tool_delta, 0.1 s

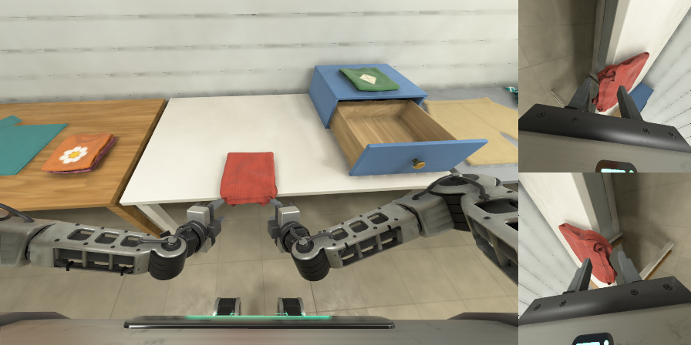R 45 489 237, -25 60 76, 0 79 -62, 47. L -121 490 237, 26 60 76, 0 -79 62, 48. Base. Head 0 52. Camera 1309, 0 78 62, 100 0 0

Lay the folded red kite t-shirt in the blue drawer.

R500499501500500500510 L500501501499500500509
